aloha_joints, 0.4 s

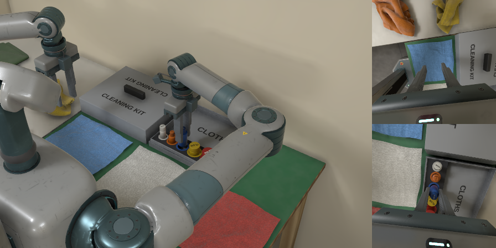R joints 91 12 -91 87 91 -89 -15, 616 26 73, 0 0 -100, 100 0 0, 29. L joints 107 69 -88 128 106 -99 -29, 441 352 188, 0 -1 -100, 100 0 0, 49. Torso joints 614. Base. Camera -268 -618 1048, 62 44 -65, 58 -81 0
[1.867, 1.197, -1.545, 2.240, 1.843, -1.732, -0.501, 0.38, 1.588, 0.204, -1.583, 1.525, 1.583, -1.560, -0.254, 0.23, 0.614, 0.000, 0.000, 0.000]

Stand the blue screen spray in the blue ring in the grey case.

[1.867, 1.197, -1.545, 2.240, 1.843, -1.732, -0.501, 0.38, 1.576, 0.205, -1.588, 1.524, 1.572, -1.551, -0.256, 0.18, 0.614, 0.000, 0.000, 0.001]
